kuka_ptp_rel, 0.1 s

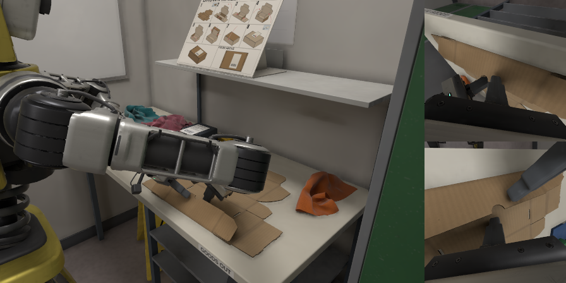R joints 70 29 -98 80 95 -51 40, 469 -54 17, -2 43 -90, -7 90 43, 0. L joints 73 26 -114 113 14 -51 116, 412 -20 47, 54 -44 -72, 21 90 -39, 0. Torso joints 447. Base. Camera -51 -666 550, 61 69 -39, 75 -66 0

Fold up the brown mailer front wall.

R: PTP_REL {A1 0.89, A2 0.62, A3 0.41, A4 1.23, A5 0.01, A6 -0.15, A7 0.62}
R: GRIP(10.0)
L: PTP_REL {A1 1.30, A2 0.45, A3 0.61, A4 3.47, A5 1.69, A6 -2.27, A7 -0.49}
L: GRIP(0.4)
